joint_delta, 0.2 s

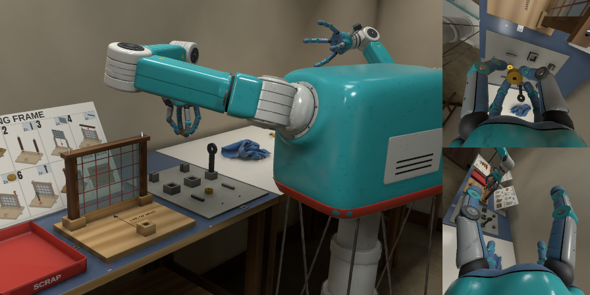R joints 49 50 7 81 -53 87 -139, 496 -289 451, 10 99 -7, 99 -10 7, 126, tips 0 -73 123, 72 0 123, 0 72 123, -72 0 123. L joints 85 70 -72 111 -80 86 135, 437 264 230, 3 -4 -100, 24 97 -3, 23, tips 0 15 124, 29 0 123, 0 -21 125, -28 0 123. Torso joints 460. Base. Camera -737 916 599, 79 -53 -30, -55 -84 4

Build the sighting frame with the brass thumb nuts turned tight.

L524545512452539532636485t500496499i496500500m500506498r504500500
